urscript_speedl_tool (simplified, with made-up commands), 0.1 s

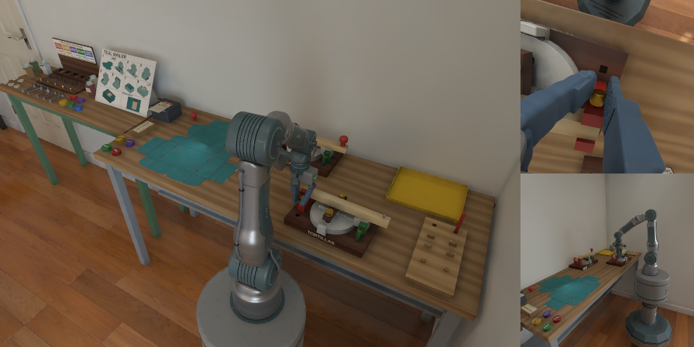R 112 887 969, -2 100 -3, -83 0 56, 16. Base. Camera 987, -1 62 78, 100 2 0

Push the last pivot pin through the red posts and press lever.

speedl(in_tool([0.000, 0.000, 0.000, 0.00, 0.00, 0.00]), a=5)
rq_move(254)
set_base([0.000, 0.000, 0.00])
